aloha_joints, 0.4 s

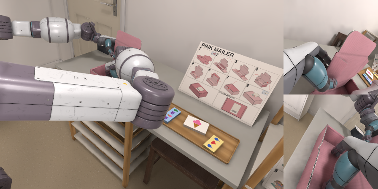R joints 99 33 -88 89 81 -44 -25, 777 14 20, 14 -2 -99, 25 97 1, 117, tips 22 -10 152, 30 127 154, 6 128 154. L joints 89 38 -67 68 128 -42 3, 884 81 125, -26 -84 -47, -96 28 4, 41, tips 21 -27 153, 30 -88 154, 5 -89 154. Torso joints 417. Base. Camera 135 -665 641, 64 47 -60, 64 -76 9
[1.553, 0.659, -1.176, 1.189, 2.237, -0.731, 0.051, 0.34, 0.021, -0.027, 0.153, 0.030, -0.088, 0.154, 0.005, -0.089, 0.154, 1.730, 0.579, -1.528, 1.554, 1.420, -0.761, -0.439, 0.99, 0.022, -0.010, 0.152, 0.030, 0.127, 0.154, 0.006, 0.128, 0.154, 0.417, 0.000, 0.000, 0.000]

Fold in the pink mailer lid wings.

[1.516, 0.728, -1.133, 1.227, 2.250, -0.770, 0.027, 0.32, 0.021, -0.030, 0.153, 0.030, -0.088, 0.154, 0.005, -0.089, 0.154, 1.729, 0.568, -1.536, 1.538, 1.421, -0.773, -0.440, 0.95, 0.023, -0.006, 0.153, 0.030, 0.127, 0.155, 0.007, 0.129, 0.155, 0.416, 0.000, 0.000, 0.000]
